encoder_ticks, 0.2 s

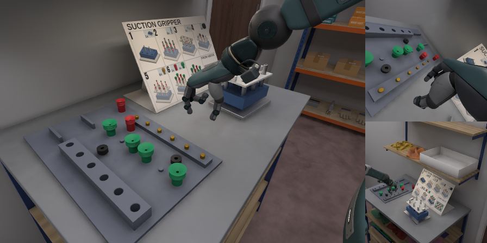R joints -16 2 126 15 -5, 504 139 102, 1 -5 -100, 94 34 -1, 29, tips 15 16 125, 15 78 126, 6 43 74. Torso joints 480. Base. Camera 224 507 365, 57 -62 -54, -71 -70 5
1867,2076,3478,2219,1994,29,15,16,125,15,78,126,6,43,74,480,0,0,2048

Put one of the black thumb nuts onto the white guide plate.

1795,2109,3477,2186,2030,30,15,16,125,16,78,126,6,43,75,480,0,0,2048
